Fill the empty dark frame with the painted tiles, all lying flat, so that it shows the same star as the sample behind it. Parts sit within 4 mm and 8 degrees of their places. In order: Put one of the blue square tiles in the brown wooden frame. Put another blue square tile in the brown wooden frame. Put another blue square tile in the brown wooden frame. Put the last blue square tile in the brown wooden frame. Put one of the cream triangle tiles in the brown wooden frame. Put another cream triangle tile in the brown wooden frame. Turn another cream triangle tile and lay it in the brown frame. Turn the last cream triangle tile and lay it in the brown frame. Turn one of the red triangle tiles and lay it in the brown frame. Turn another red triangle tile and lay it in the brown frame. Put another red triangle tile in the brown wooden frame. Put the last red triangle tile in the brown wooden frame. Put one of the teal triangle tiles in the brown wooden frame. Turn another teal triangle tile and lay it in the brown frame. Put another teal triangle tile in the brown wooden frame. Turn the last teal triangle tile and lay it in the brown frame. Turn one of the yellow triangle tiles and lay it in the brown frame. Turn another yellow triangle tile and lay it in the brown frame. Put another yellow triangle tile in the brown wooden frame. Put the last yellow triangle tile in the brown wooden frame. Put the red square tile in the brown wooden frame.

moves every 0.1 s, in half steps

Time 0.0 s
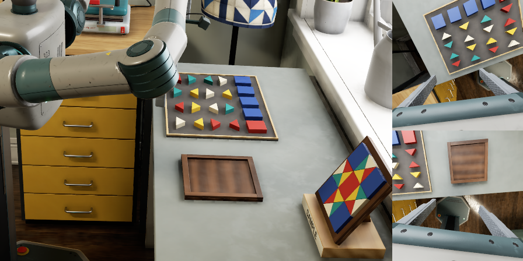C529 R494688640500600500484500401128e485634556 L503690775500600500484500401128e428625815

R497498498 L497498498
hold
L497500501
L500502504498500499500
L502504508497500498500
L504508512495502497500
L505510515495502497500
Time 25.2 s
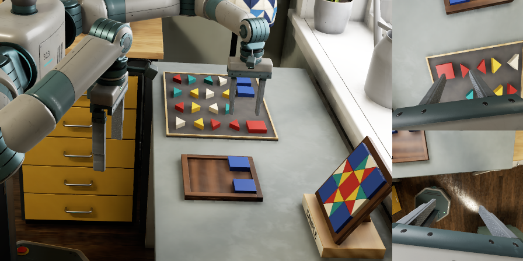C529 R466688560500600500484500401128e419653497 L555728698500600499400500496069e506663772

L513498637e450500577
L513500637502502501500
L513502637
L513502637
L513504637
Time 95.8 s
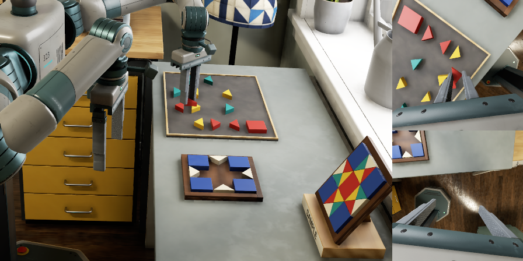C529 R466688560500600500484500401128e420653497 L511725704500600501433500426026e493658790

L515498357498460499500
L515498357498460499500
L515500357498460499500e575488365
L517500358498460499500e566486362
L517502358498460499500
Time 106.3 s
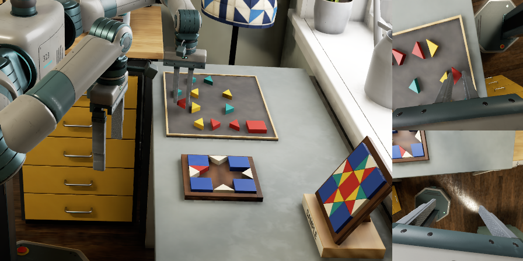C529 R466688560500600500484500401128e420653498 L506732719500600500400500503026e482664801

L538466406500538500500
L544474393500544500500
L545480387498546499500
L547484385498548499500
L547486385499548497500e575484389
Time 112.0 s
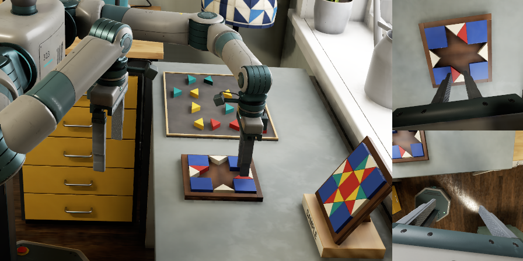C529 R466688560500600500484500401128e420653497 L549733623500600500491500600034e519665704

L486470557500466500506
L484476572500460500500
L483480578500456500500e504484575
L483484581500454500500
L483488581502452501500
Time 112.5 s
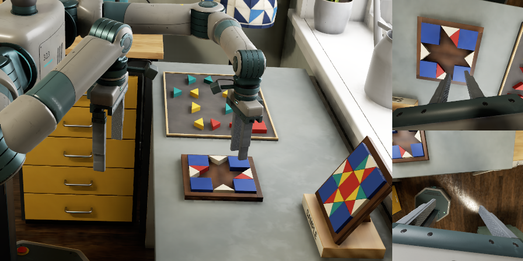C529 R466688560500600500484500401128e420653497 L546728638501600500461501592040e520661718

L480492582501452503500
L480492582501452503500
L480494582499454502500
L482494583500454500500
L482496583500454500500e487492574
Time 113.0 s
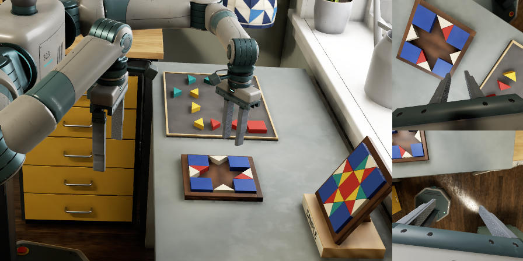C529 R466688560500600500484500401128e420653497 L543727655501600499433501574040e519661735

L482498583502452501500e485494575
L480498582502452501500
L480500582501452503500
L480502582500454500500
L482502583500454500500
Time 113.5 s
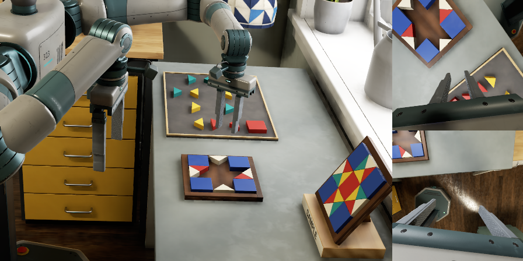C529 R466688560500600500484500401128e420653497 L539727671501600500412501547040e515660751

L483504581500454500500
L483504581499452502500
L482506580499452502500e470504568
L482508580502452501500e468500567
L482510576502454501500
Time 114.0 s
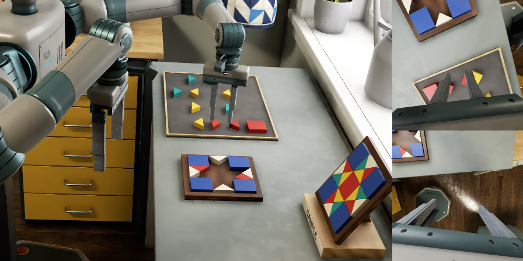C529 R466688560500600500484500401128e420653497 L536728687500600500401501515040e509661767

L483514569502456501500
L487514555500462500500
L491514541500470500500
L493512526500478500500
L496510514500484500500
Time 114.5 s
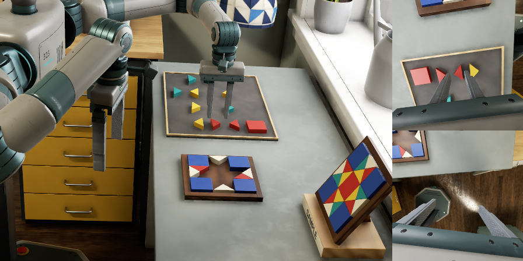C529 R466688560500600500484500401128e420653497 L534731697500600500400500491040e503662776

hold
hold
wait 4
L498500499
hold
hold
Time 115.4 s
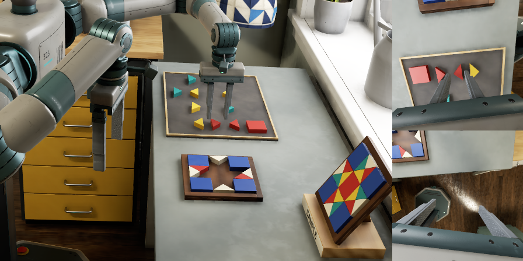C529 R466688560500600500484500401128e420653497 L534732697500600500401500489040e503663776

hold
L497510501
L497520501
L497526501
L497524501
L499516502
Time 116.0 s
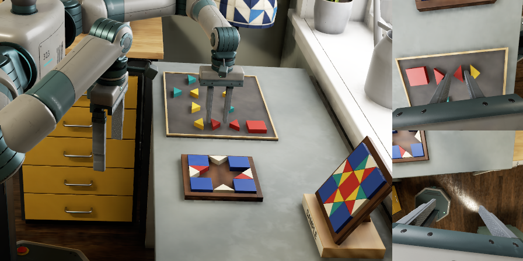C529 R466688560500600500484500401128e420653497 L534736697500600500401500489040e503665776

L499510502
hold
hold
hold
L497498501500500500481
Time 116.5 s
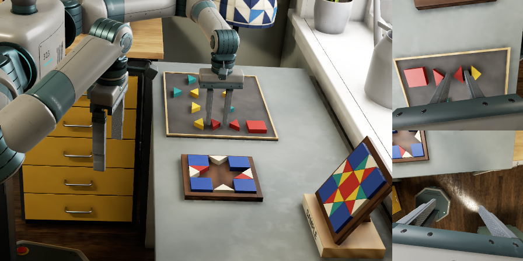C529 R466688560500600500484500401128e420653497 L534737697500600500401500489040e503666776

hold
hold
hold
L499494502
L499484502
L498470492
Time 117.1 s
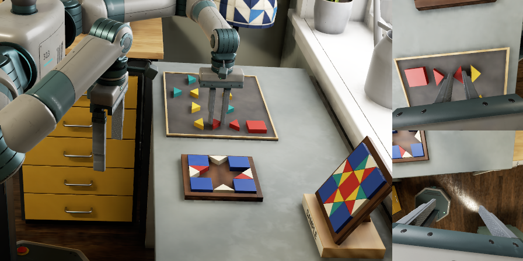C529 R466688560500600500484500401128e420653497 L534736697500600500401500489026e503666776

L498458476
L497452447e525470455
L497454414e541470422
L495462389500502500500e549476401
L496472373e551484386
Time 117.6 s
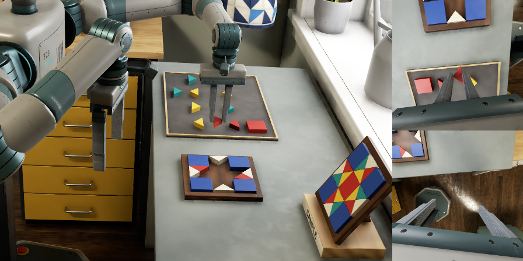C529 R466688560500600500484500401128e420653497 L534728682500600500401500489026e509660766

L495480366500504500500e548486375
L495484363e542488373
L495488363e536490368
L495490363498502499500e529494372
L495494363e523498366
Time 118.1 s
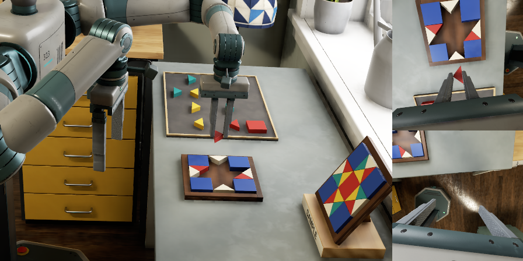C529 R466688560500600500484500401128e420653497 L533725654500600501400500491026e518658740

L495498363498502499500e517504365
L495502363498502499500e510506365
L495506363e502506366
L496510369498504499500
L495514378
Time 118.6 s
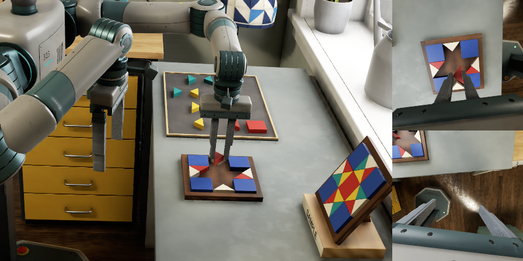C529 R466688560500600500484500401128e420653497 L533726628499600501400499492026e520658712

L495518396
L495520420
L497520447
L499516471
L498512487498502499500
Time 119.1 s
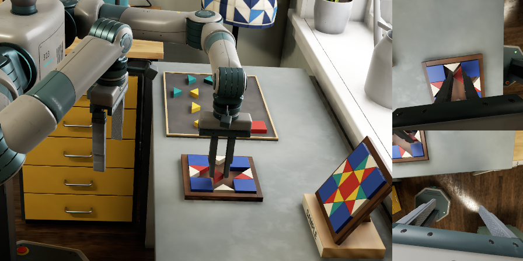C529 R466688560500600500484500401128e420653497 L532730612500600500400500493026e518661696

hold
hold
hold
hold
L499504502
L501510503
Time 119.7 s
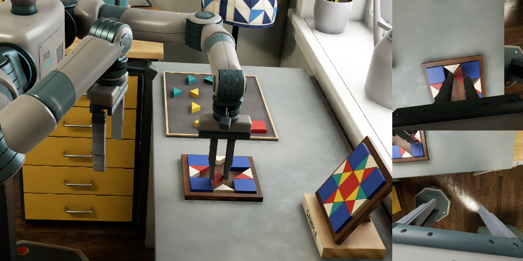C529 R466688560500600500484500401128e420653497 L532731611500600500400500494026e518662695

L501516503
L499518502
L497516501
L497512498
L495508497
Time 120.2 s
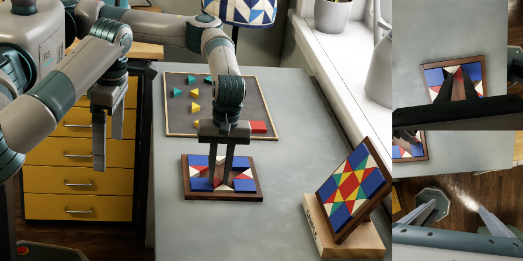C529 R466688560500600500484500401128e420653497 L532735611500600500400500494026e518664695

L496504495
hold
hold
L497498501
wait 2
L499498502500498500510
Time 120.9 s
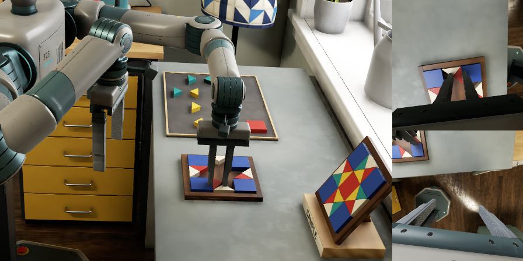C529 R466688560500600500484500401128e420653497 L532736610500600500400500494026e517665694

L499498502500498500508
hold
hold
L498492503
L498482503
L500472516e501478510
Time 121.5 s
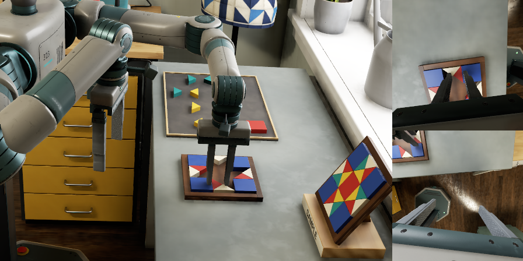C529 R466688560500600500484500401128e420653497 L532735610500600500400500493034e517664694

L504466535
L510464567
L515466598
L519474622500498500506
L522480633
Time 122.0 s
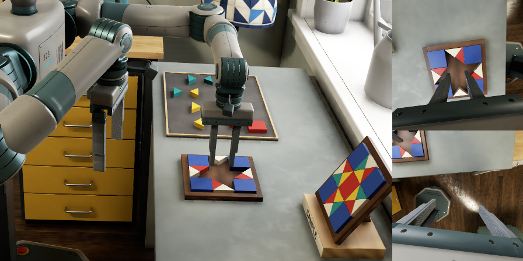C529 R466688560500600500484500401128e420653497 L535728626500600500400500493040e519660708

L523486638e503492626
L522488640e497490624
L522492640500498500500
L522496640
L522500640
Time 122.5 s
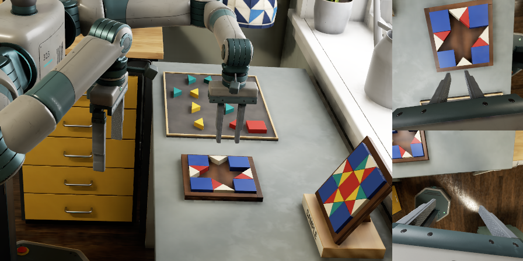C529 R466688560500600500484500401128e420653497 L540727654501600499400501492040e519659735

L522502640502498501500
L521504642e470504611
L522506640502498501500
L522508637
L521512627500498500500
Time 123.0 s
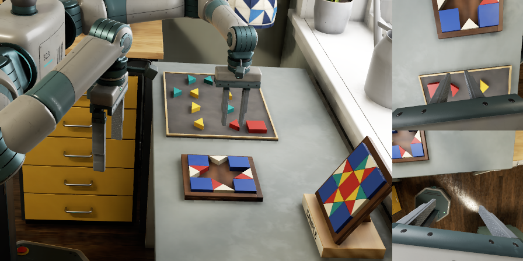C529 R466688560500600500484500401128e420653497 L545728683500600500400500491040e512660759

L517514611
L513516586
L508516559502498501500
L504514535
L502510520
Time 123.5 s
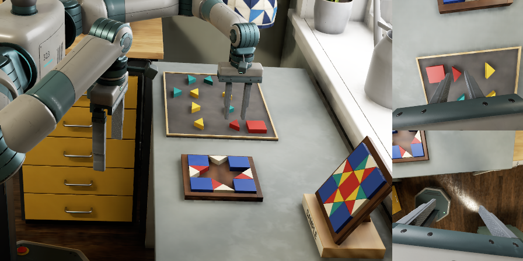C529 R466688560500600500484500401128e420653497 L547732697500600500401500489040e506663772

hold
hold
hold
L499512502
L499522502e502504497
L499528502e502508497
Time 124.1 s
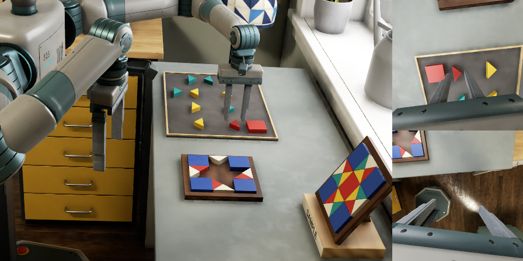C529 R466688560500600500484500401128e420653497 L548733698500600500401500489040e506664772

L499524502
L499516502
L497510501
hold
hold
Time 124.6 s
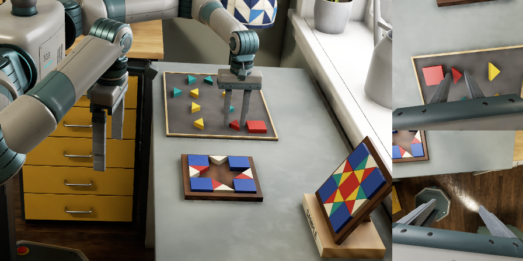C529 R466688560500600500484500401128e420653497 L548738698500600500401500489040e506665772

hold
L499498502500500500481
hold
hold
hold
L497492501
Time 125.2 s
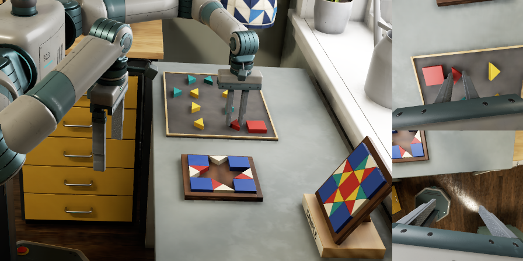C529 R466688560500600500484500401128e420653497 L548738698500600500401500489026e506665772

L497484501
L497470493
L494456480
L491450453
L485450421500502500500
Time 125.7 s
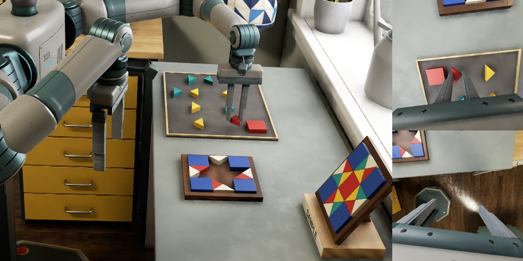C529 R466688560500600500484500401128e420653497 L547731694500600500401500489026e507663770

L479460396
L475470379500504500500e541478403
L475478372
L474486369498504499500
L474492367
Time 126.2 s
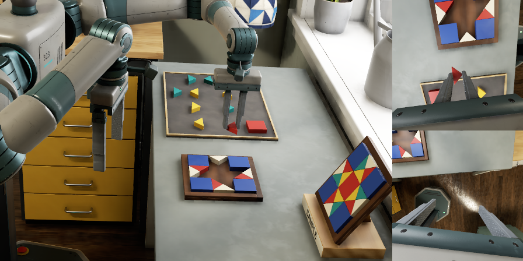C529 R466688560500600500484500401128e420653497 L543726668500600501400500492026e515659751

L475500368
L475506372498502499500e523504385
L476514382e517504391
L479518400498502499500
L483522424498502499500
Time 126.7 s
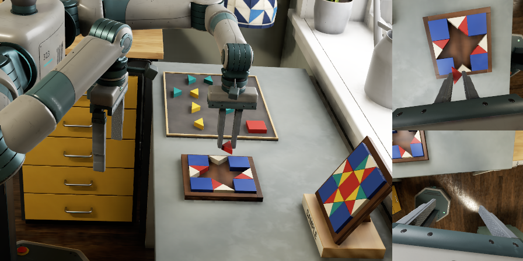C529 R466688560500600500484500401128e420653497 L538728644500600500400500493026e519659728

L490522452
L493518473498502499500
L497512489
L498506496
L497502501
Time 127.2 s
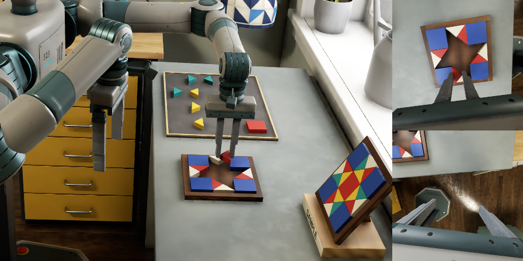C529 R466688560500600500484500401128e420653497 L538731639500600500400500494026e520661722

hold
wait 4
L498504503
L496510502
L496516502
L498518503
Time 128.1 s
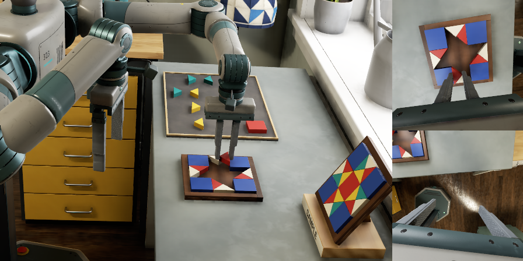C529 R466688560500600500484500401128e420653497 L537733639500600500400500494026e520662722

L500516504
L500512507
L501506510
L501502510
hold
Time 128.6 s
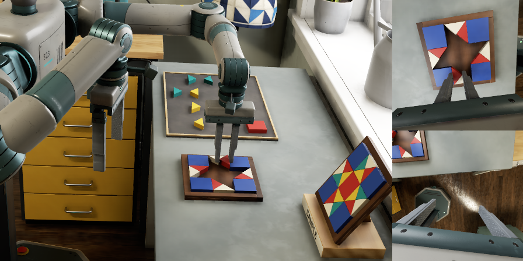C529 R466688560500600500484500401128e420653497 L538736640500600500400500494026e520664723

L500500504
hold
hold
L498498503500500500510
L498498503500500500508
hold
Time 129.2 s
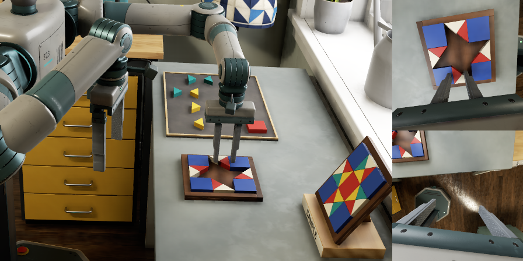C529 R466688560500600500484500401128e420653497 L538736640500600500400500494036e520664724

L499492502
L499482502
L501472514
L501464536
L505464569500502500500
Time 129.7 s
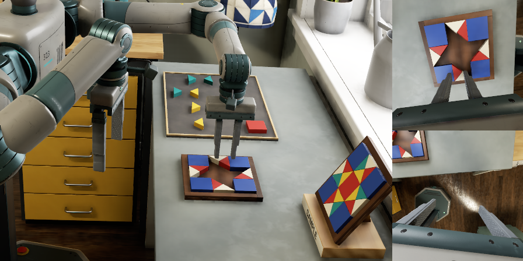C529 R466688560500600500484500401128e420653497 L538732642500600500400500494034e520662725

L507468596500504500506e489480583
L510476618e483484604
L510480630500504500500
L512484634500504500500
L511490636502504501500
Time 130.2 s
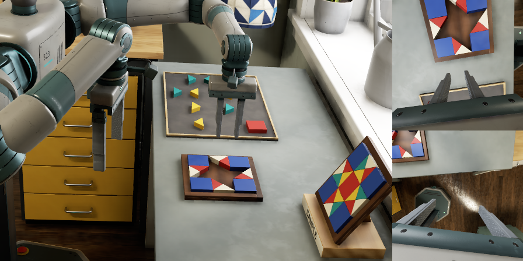C529 R466688560500600500484500401128e420653497 L540727664501600499400501496040e516659747

L511494636502504501500
L511498636502504501500e458502608
L511500636500504500500
L513500637500504500500
L511502636500504500500
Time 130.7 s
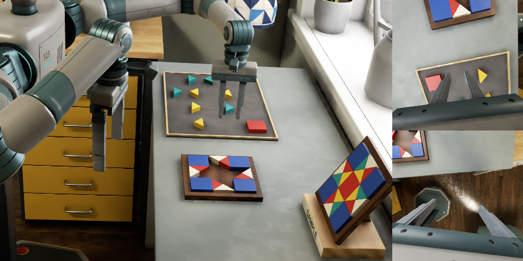C529 R466688560500600500484500401128e420653497 L543727689500600500400500499040e507660770

L511506636502504501500
L510510630502504501500e444510583
L509514623502504501500e445506574
L509516604500504500500
L507516581500504500500
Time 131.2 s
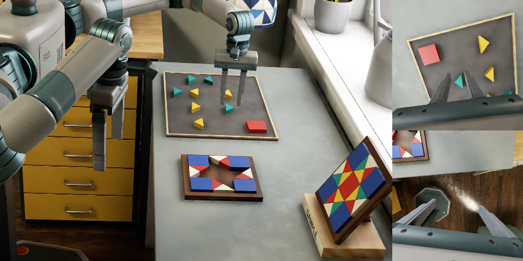C529 R466688560500600500484500401128e420653497 L545729718500600500400500502040e495662787

L504514554
L502514532
L500510516
hold
hold
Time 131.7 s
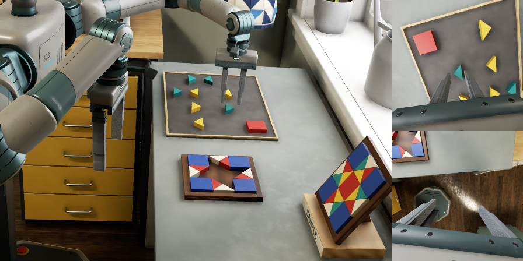C529 R466688560500600500484500401128e420653497 L546732725500600500400500503040e492664791

hold
L497510501
L497522501
L497528501
L499524502
